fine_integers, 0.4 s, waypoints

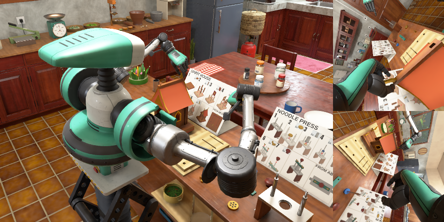R 457 -254 411, 61 -11 -78, 17 99 0, 20, tips 15 22 124, 15 71 126, 7 43 74, -10 40 66, -22 39 60. L 616 276 359, 35 -5 -94, 5 100 -3, 13, tips 15 -27 124, 15 -67 125, 7 -43 74, -10 -41 65, -21 -40 59. Base. Camera -404 -794 986, 56 66 -51, 76 -65 0
45657,-25365,41137,2133,24624,-717,2010,1550,2225,12426,1535,7141,12555,655,4329,7428,-965,3993,6609,-2155,3924,5954,61612,27564,35898,601,27823,-539,1307,1525,-2672,12418,1526,-6650,12533,656,-4308,7406,-1001,-4097,6518,-2136,-3960,5878,0,0,0

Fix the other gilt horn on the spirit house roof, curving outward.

45634,-25375,41144,2133,24622,-715,2053,1562,2223,12428,1525,7114,12554,652,4337,7447,-968,3985,6604,-2118,3861,5876,59933,28700,41098,593,27818,-539,1299,1522,-2693,12416,1485,-6644,12471,649,-4375,7342,-1000,-3997,6588,-2142,-3859,5967,-2,-27,3
